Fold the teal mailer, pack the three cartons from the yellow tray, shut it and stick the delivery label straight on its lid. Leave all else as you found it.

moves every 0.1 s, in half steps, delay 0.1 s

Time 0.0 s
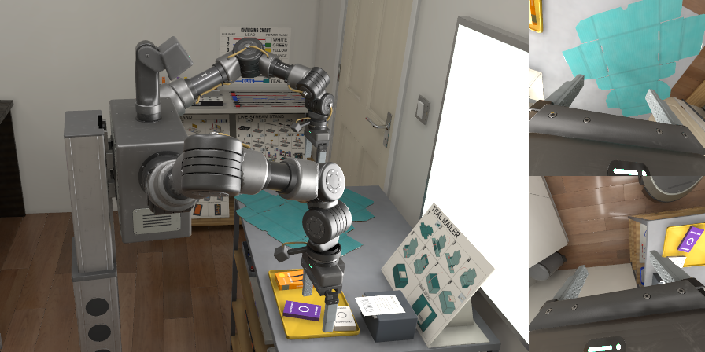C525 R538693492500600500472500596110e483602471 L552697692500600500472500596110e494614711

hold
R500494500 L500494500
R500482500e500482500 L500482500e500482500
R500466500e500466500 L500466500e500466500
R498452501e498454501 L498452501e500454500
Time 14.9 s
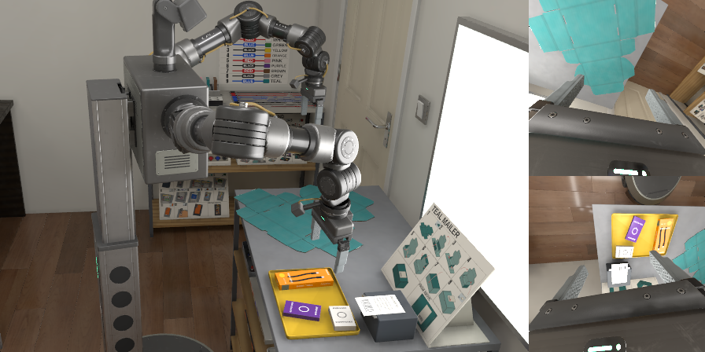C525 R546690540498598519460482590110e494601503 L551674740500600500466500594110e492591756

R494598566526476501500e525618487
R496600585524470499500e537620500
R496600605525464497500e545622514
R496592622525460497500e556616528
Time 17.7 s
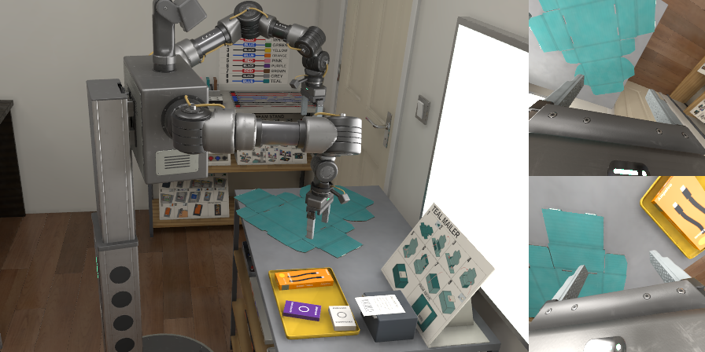C525 R555734647500600500453500412110e557633595 L551674740500600500466500594110e492591756

hold
R498502501500500500486 L468532491500522500479
R498506501500500500472 L439566481500544500460
R498508501 L422584476500554500460
R498508501500500500460 L422582476500554500460
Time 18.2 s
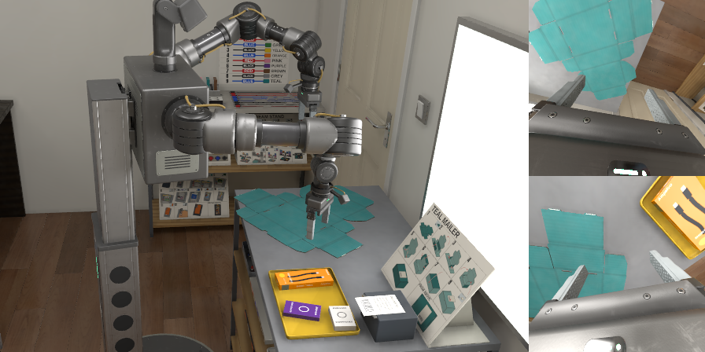C525 R555735647500600500453500412109e557634595 L545681738500600500480500598099e490594761

R499510498500500500473 L421582474500556500462e486530535
R500510497500500500474 L423582473500556500460e492530526
R500508497 L423582473498554501460e497536522
R500508500500500500485 L422582476498554501460e501544519
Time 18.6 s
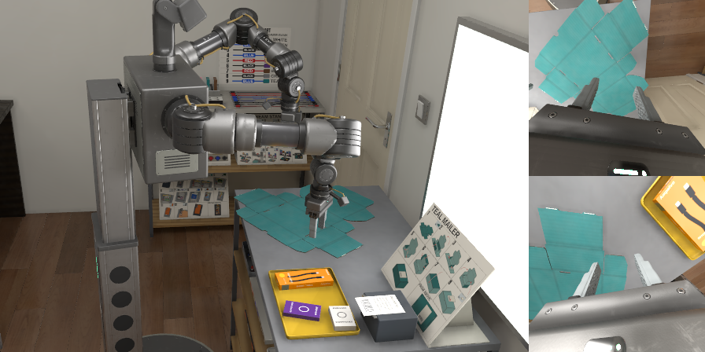C525 R555737647500600500453500412055e557635596 L529698733501600501520499598054e487600768

R498508501 L423582477500554500467e505548514
R498508501500500500485 L423582477500554500474e508556511
R500508500 L424582474498554501500e506576515
R502508499500500500486 L424580474500554500500e508580511
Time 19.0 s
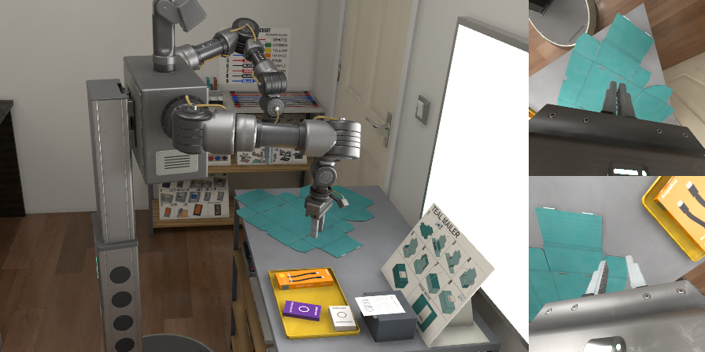C525 R555738647500600500453500412033e557636596 L515713729501600500552499586004e488610771

R499510498 L424582474500554500500e511580502
R500508500500500500494 L424580474500554500500e512586499
R500508500 L435568479500546500500e504578499
R500504500500500500495 L448554484500536500500e502564496
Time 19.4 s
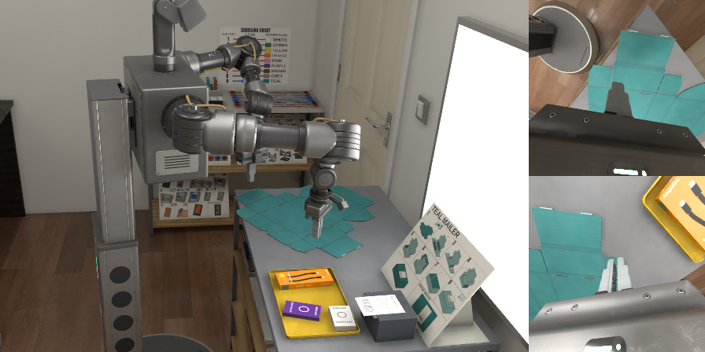C525 R555740647500600500453500412002e557638596 L497732723500600500583500556000e490627772

L464536489500524500500e499546498
R500500500 L480522493500514500500e496536498
L492508496500506500500
L494504499
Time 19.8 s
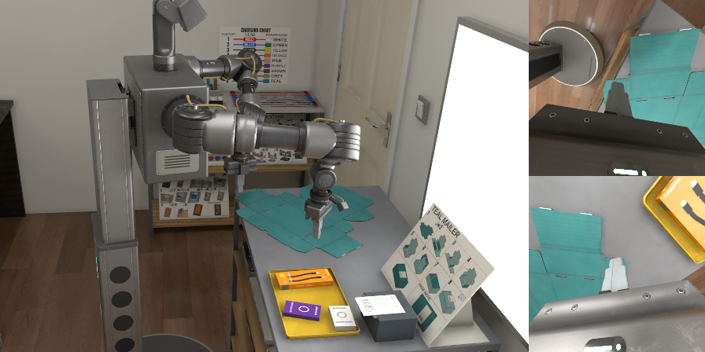C525 R555741647500600500453500412000e557638596 L490740720501600500592500539000e490638772

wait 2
L500500500
hold
R501504502 L501504502
R503526508 L505526506
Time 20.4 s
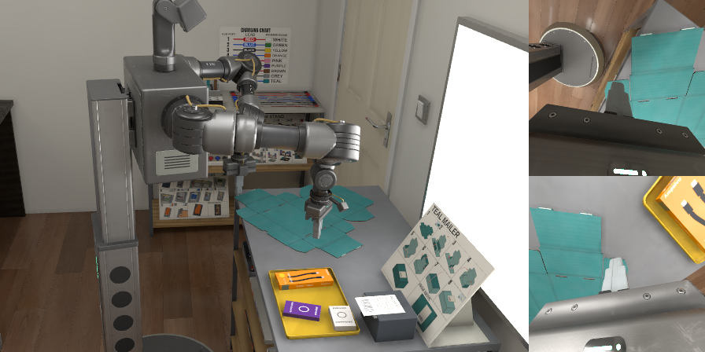C525 R555741647500600500453500412000e557638596 L489741720500600500593500538000e490639772

R506552515 L507552510
R506566515 L508566511
R506566511500498500500 L508566507e478566507
R502552506 L502550503e478558504
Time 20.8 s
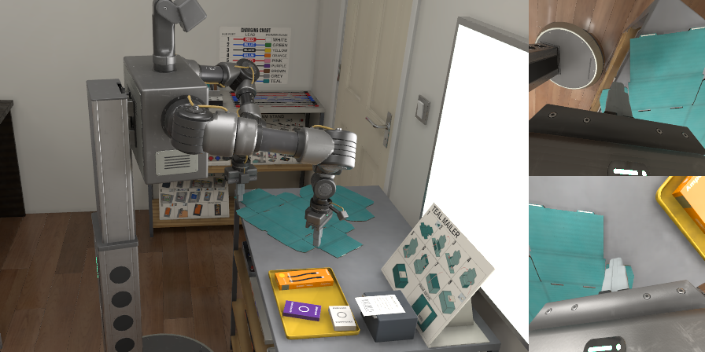C525 R556751650500600500453500412000e556645600 L491751722500600500593500538000e488646773

R498532501 L500532500
R492514506 L507514492
R487506512 L511504484
R484504515 L516504481
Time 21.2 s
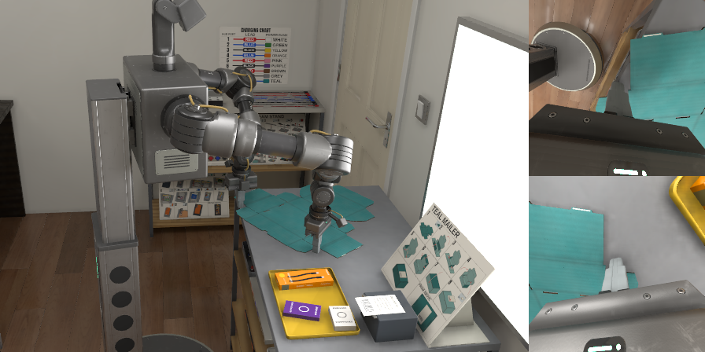C525 R556757651500600500454500411000e554650602 L491757722500600500593500538000e485654773

R488504514 L513502488
R490498513 L512498489
R487494510502500503500 L513492490
R470492500502508503500 L515490496498510497500
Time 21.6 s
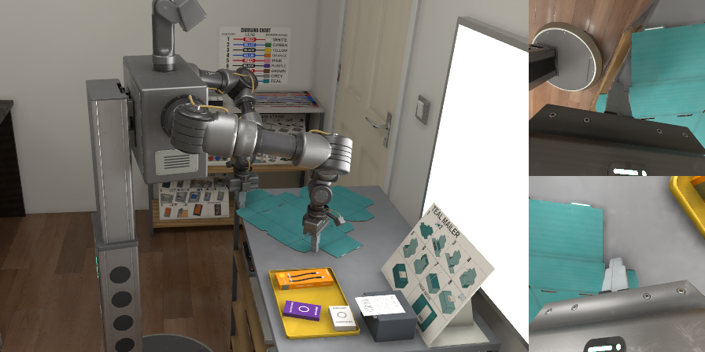C525 R555757651501600499453499412000e554650604 L492757721499600501593501538000e487654771

R450492487504518502500 L516492505498520497500
R437496482505524504500e503508470 L518496507498524497500
R437498482505524504500e502506476 L519496506496526498500
R436498485504524505500 L522496506495526496500
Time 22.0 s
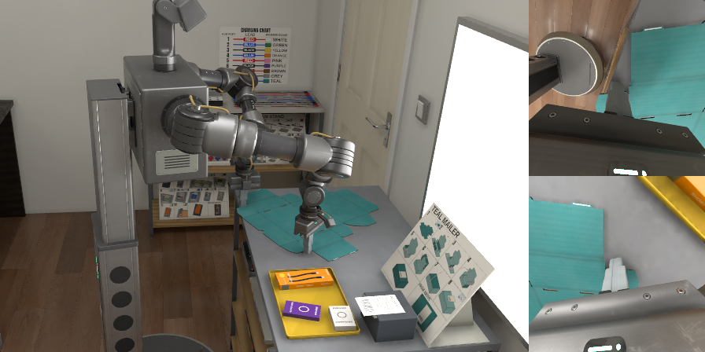C525 R547756647502600499442500419000e555651600 L493756724498600502597501526000e487652772

R436498488504524505500 L525496507495526496500
R434498489504526505500 L525498504495526496500
R437498489505524504500 L524496499495524496500
R456492498512516506500 L518490494490516493500
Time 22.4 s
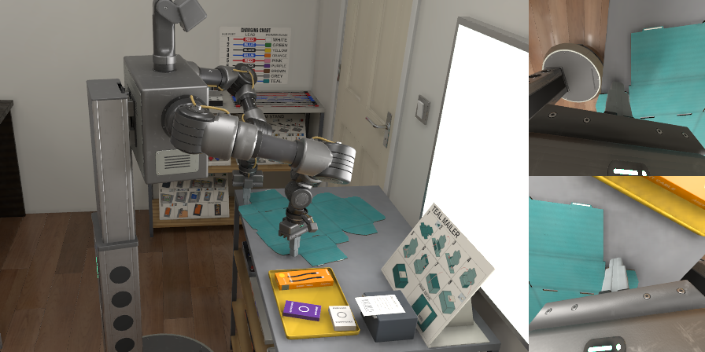C525 R536756642501600498428500430000e554653596 L497756727499600502600501508000e486650774

R478486507519506509500 L512484489481506491500
R492482513530500513500 L506482485470502487500
R494484515536498515500 L506484485464500485500e422498566
R492484516540500517500 L507484482460500483500e415504560
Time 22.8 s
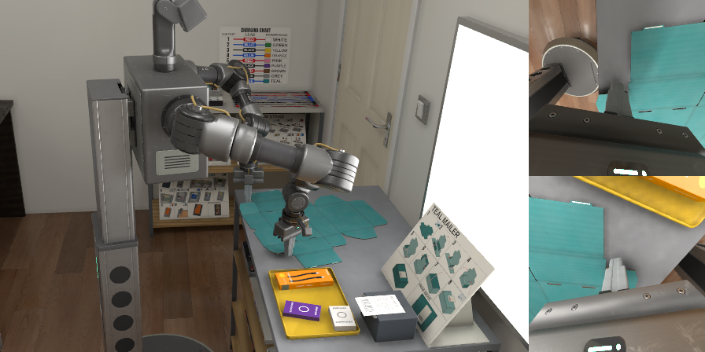C525 R532754641496599511425504434000e555654586 L498754727504599489600496503000e479649780

R490482520540500517500 L507484480460500483500
R489482523539500516500 L509484476461500484500
R489482528534498512500 L511482472466502485500
R484476539 L517476462481502491500
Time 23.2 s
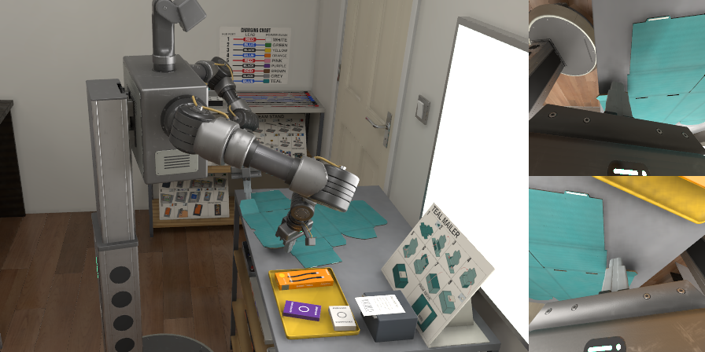C525 R532750643486592536424513436000e551656566 L498750725514593465599487506000e462650792

R485470544501500502500 L519470459499500498500
R483468548490500497500e521478569 L523468453508500504500
R481478549488500494500e520478585 L520476450511500504500
R478488551488500494500e516482592 L521488447514500505500
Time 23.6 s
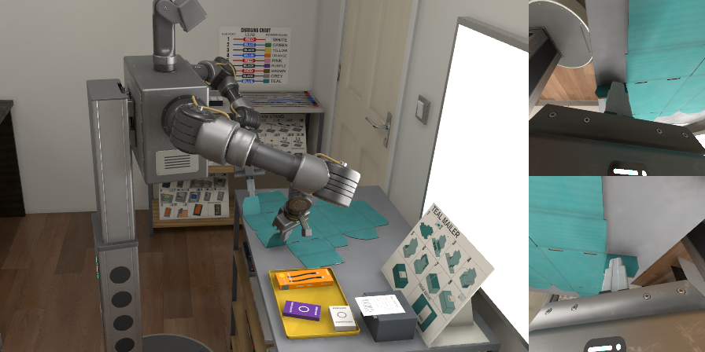C525 R528745652485592536424513436000e552655570 L502745717515592464599487506000e465649790

R479498553486500495500e510490597 L521498447515500506500
R480512550484500495500 L520512450516500508500
R482522546481500491500 L520522453519500509500
R484534539478500491500 L516536461522500509500e579512412
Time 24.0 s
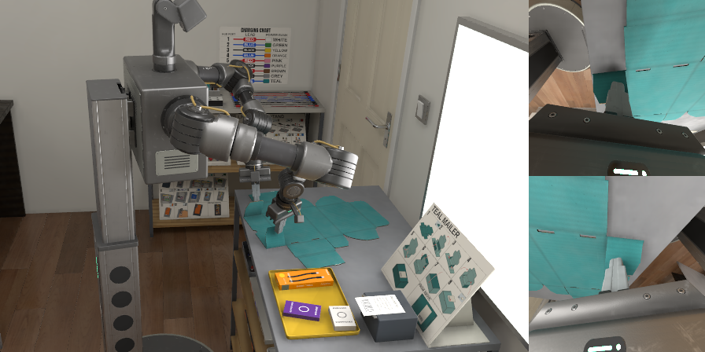C525 R524746662489596527425510435000e555653590 L507746706510596474599491505000e482648778

R485542534477500489500 L512542466523500508500e572514409
R491540522477500489500 L508542477523500508500
R496534511478500491500 L503534488522500509500
R500524503484500495500 L500524497516500508500
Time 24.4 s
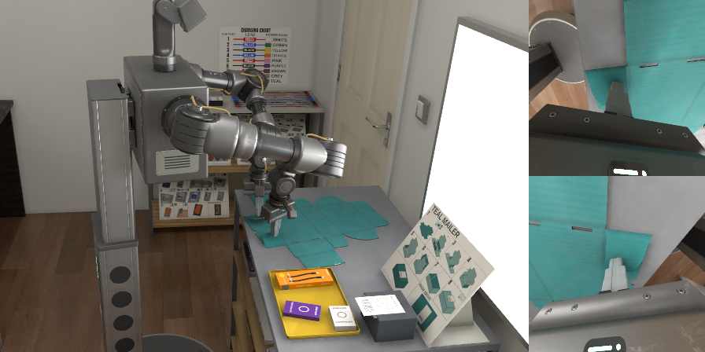C525 R522753668496599511425504434000e551656611 L509754700505599489600496503000e496651761

R498516501490500497500 L498514501
R499506498499500498500 L498500501
R500490497504500502500 L498484504497500500500
R507450492509500506500 L500444513490500497500
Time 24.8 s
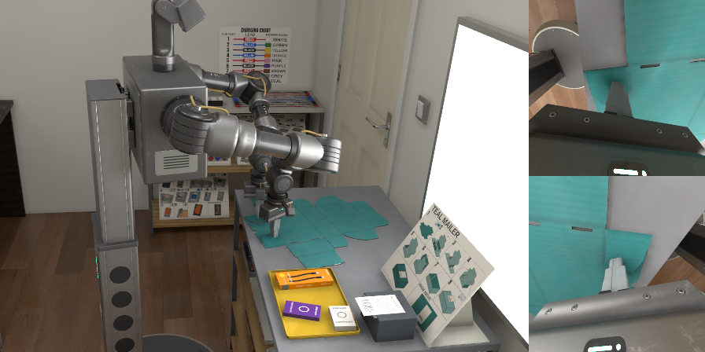C525 R521754668498600506425503434000e549656617 L509754700502600494600498503000e499652755

R516410485512500506500 L502408523486500495500e473428565
R543404478506500501500 L517402542492500496500
R569426476496500498500 L533426565503502500500
R596466479493500498500e513450473 L554468582508500504500
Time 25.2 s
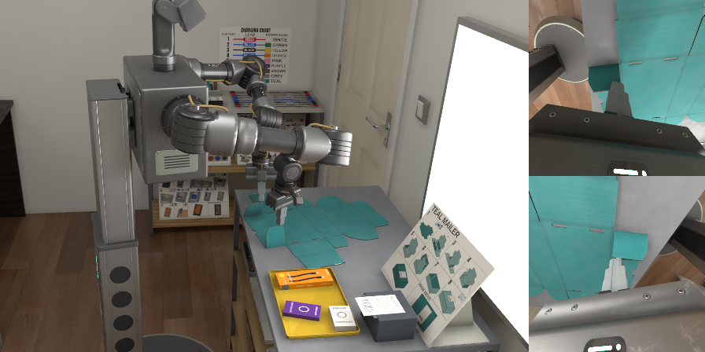C525 R527738665496599511425504434000e554647608 L511738706505599489600496504000e495640765

R613496481492500499500 L568498592508500504500
R620514481493500498500 L571514596508500504500
R616516481493500498500 L571516596507500502500
R615516480493500498500 L570516595507500502500
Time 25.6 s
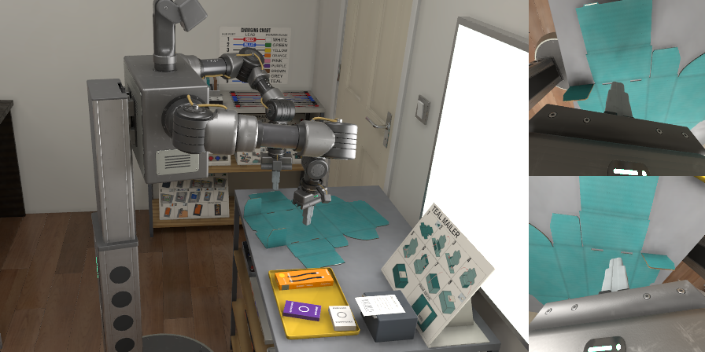C525 R550737661497600506425502434000e556640603 L524737725502600494600498503000e492634770

R611516482495500496500 L567516590507500502500e509500488
R598514485495500496500 L560514578507500502500
R578512487495500496500 L549510563506500501500
R553506491 L531506542504500499500
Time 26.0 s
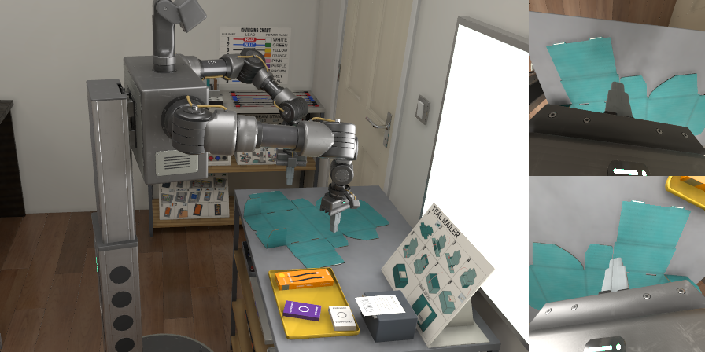C525 R572740657498600501425500433000e555641605 L538740743500600498600500503000e493635768

R529504496 L516504525
R513500498 L507502512
R503500500499500498500 L502500503
hold
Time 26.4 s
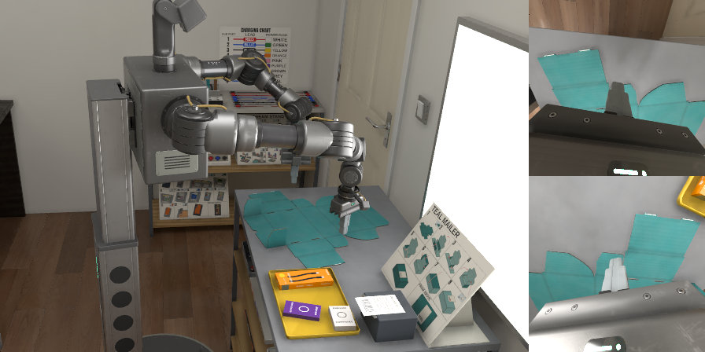C525 R577741656499600501425500433000e555641608 L541741747500600500600500503000e494636767

R500500500
hold
hold
R504526495 L502526493
R508552491 L508552487
